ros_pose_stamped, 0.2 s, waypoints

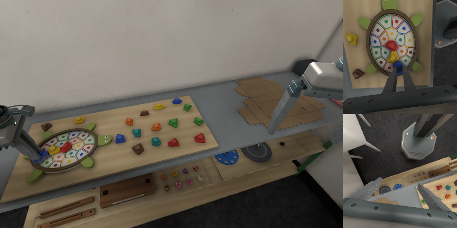R 439 -241 263, 0 0 -100, 0 100 0, 128. L 348 556 56, 0 0 -100, -84 -54 0, 19. Base. Camera 133 18 572, 69 14 -71, 20 -98 0
right_pose: {position: {x: 0.4392, y: -0.2414, z: 0.2628}, orientation: {x: 0.000, y: -1.000, z: 0.001, w: 0.001}}
right_gripper: {position: 0.1280}
left_pose: {position: {x: 0.3484, y: 0.5562, z: 0.0561}, orientation: {x: 0.879, y: -0.477, z: 0.001, w: 0.002}}
left_gripper: {position: 0.0185}
base: {forward: 0.0000, left: 0.0000, turn_left: 0.000}

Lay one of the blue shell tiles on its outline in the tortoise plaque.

right_pose: {position: {x: 0.4392, y: -0.2414, z: 0.2628}, orientation: {x: 0.000, y: -1.000, z: 0.000, w: 0.001}}
left_pose: {position: {x: 0.3491, y: 0.5558, z: 0.0518}, orientation: {x: 0.879, y: -0.477, z: 0.001, w: 0.002}}
left_gripper: {position: 0.0000}
